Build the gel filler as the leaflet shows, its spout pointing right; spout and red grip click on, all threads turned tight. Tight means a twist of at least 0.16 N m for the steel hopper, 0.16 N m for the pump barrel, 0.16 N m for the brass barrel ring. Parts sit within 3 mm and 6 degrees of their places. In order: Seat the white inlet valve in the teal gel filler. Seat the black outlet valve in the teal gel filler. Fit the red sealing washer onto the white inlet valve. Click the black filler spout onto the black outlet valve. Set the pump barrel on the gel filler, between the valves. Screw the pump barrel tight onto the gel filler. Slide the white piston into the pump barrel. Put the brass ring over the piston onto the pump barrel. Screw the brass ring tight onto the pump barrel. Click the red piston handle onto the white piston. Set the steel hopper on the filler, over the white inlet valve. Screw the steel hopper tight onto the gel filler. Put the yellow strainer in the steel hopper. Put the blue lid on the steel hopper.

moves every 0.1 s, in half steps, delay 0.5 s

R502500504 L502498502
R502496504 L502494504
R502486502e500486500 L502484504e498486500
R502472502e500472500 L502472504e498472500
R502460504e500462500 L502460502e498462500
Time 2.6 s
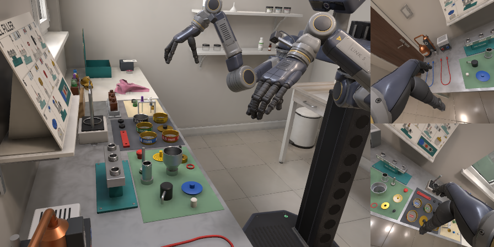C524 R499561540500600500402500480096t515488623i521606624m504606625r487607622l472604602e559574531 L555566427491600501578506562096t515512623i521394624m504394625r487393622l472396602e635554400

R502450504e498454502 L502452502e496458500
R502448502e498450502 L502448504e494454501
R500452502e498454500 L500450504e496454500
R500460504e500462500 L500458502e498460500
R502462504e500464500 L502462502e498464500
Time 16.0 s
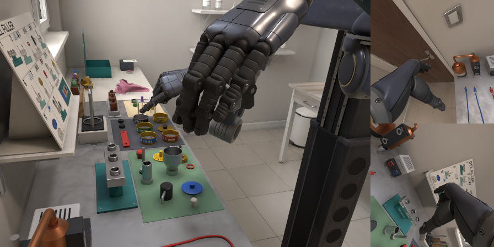C524 R487573434457584533419481444072t515488623i515605624m506544575r490540566l479539560e538600471 L511531330491600501572506569096t515512623i521394624m504394625r488393622l472396602e588524309

R505552509483504492500
R509556509481506490500
R515560510479508488500
R521564510474510487500
R527566511472512485500
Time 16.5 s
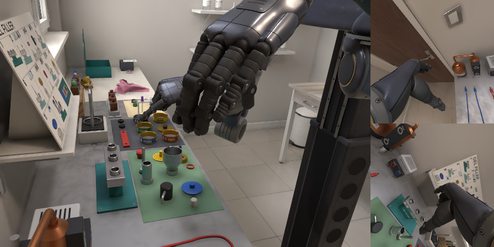C524 R487580435460587529418480447072t515488623i515605624m506544575r490540566l479539560e543602475 L511531330491600501572506569096t515512623i521394624m504394625r487393622l472396602e588524309

R533564510470514483500
R537560510468516482500e592484532
R539554510466518482500e595476523
R543546507466520482500e591470520
R543540507468522482500e582466517
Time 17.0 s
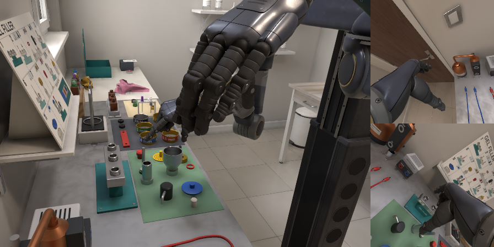C524 R491597436472595513412480458072t515488623i515605624m506544575r490540566l479539560e561604487 L511531330491600501572506569096t515512623i521394624m504394625r487393622l472396602e588524309

R541534507470522483500e576462510
R539526508472520485500e569462506
R535520506474520487500e561464503
R531514505477518489500e550466500
R525510503481514490500e538470498
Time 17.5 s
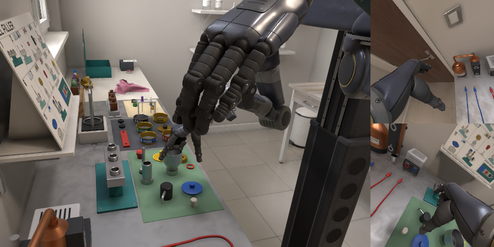C524 R502613437489598485403486479072t515488623i515605624m506544575r490540566l479539560e586599496 L511531330491600501572506569096t515512623i521394624m504394625r487393622l472396602e587524309

R519506504487512491500
R512504503491508495500
hold
hold
hold
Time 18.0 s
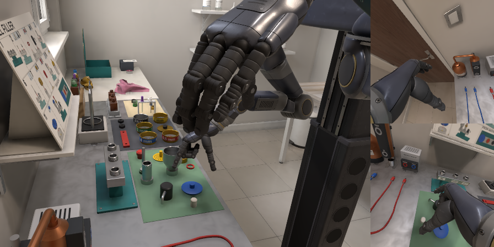C524 R512619437497593463400497500072t515488623i515605624m506544575r490540566l479539560e604588498 L511531330491600501572506569096t515512623i521394624m504394625r487393622l472396602e587525309

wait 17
R502502504t500505502i500490502 L499510510e506492501
R503504506t500512502i500483502 L494522521500502502500e514484502
R503504506t500511501i500484501 L490534533500508504500e524484501
R501506506t500512500i500489500 L487548544503514506500e520502500
R501508508498500500500t500509500i500489500 L486556550503522510500
R501508510t500511500i500488500 L484556550504528514500
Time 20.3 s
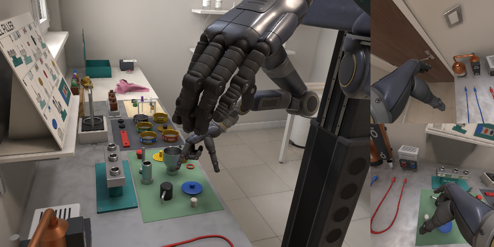C524 R514619437498591458400500505072t515488623i515605624m506544575r490540566l479539560e608585498 L511531330491600501572506569096t515512623i521394624m504394625r487393622l472396602e587524309

R503508510498500500500t500511500i500489500 L484556550506532515500
R503510510498500500500t500510500i500495500 L483556548508532515500e509592509
R501512510496500500500t500510500i500496500 L485554548508532513500e512592513
R501512512496500500500t500503500i500493499m500500499r500500499l500500499 L485552548508532513500e516584518
R502514514496500500500t502521495i503475493m500500497r500500498l500500498 L483552548508532513500e519580524
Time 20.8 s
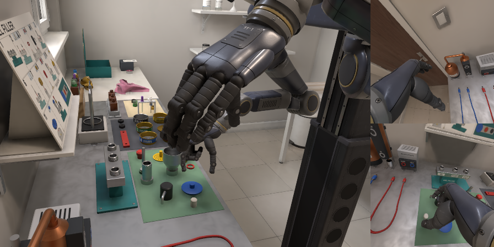C524 R514621438498590457400500505045t515504625i515585626m506544575r490540566l479539560e609584498 L507542339487599503579509561096t515512623i521394624m504394625r488393622l472396602e591526309

R504516514496500500500t500501500i500498500m500499500r500501500l500500499 L483554548510532513500e518576530
R504518514494500501500t499500500i499507501m500500501r500500501 L483554548510532513500e520572532
R502518516494502501500l501500501 L483554546510530513500e520564532
R502518516494500501500 L483554546511530511500
R502516514494500501500t500499500 L483556546513532511500
